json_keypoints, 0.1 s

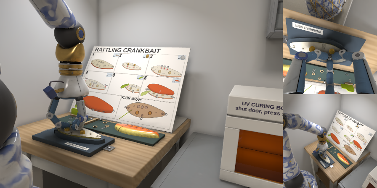R 373 -101 27, 0 0 -100, 84 54 0, 11, tips 0 -13 133, 12 7 132, -12 7 133. Camera -202 -135 229, 95 -26 -18, -26 -97 4
{"arm": {"points": [373.7, -100.5, 147.3, 360.3, -109.3, 27.4, 386.5, -92.5, 27.3], "thumb": [0.0, -13.5, 132.5], "index": [11.6, 7.1, 132.1], "middle": [-11.8, 6.8, 132.9]}}

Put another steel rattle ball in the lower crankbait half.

{"arm": {"points": [373.7, -100.5, 147.7, 359.2, -110.0, 27.8, 387.6, -91.7, 27.7], "thumb": [0.0, -13.6, 132.5], "index": [13.5, 7.8, 132.1], "middle": [-12.6, 7.3, 132.9]}}
